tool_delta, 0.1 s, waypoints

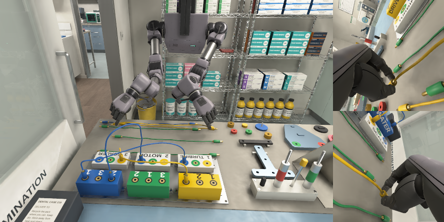R -230 483 768, -48 88 -3, -28 -18 -94, 0, tips 13 36 125, 21 57 126, 5 45 64, -12 42 57, -27 39 52. L 204 487 746, 49 87 -8, -17 18 97, 0, tips 12 -37 124, 21 -58 125, 5 -45 64, -12 -43 57, -28 -40 52. Base. Camera 537, 0 48 88, 100 -1 0

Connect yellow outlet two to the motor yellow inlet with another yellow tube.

R501507440507536503501t504516495i499484494m500500500r500501499l500501500 L494494456492534497501t504485495i499515494m500500498r500500500l500500500 B500500500
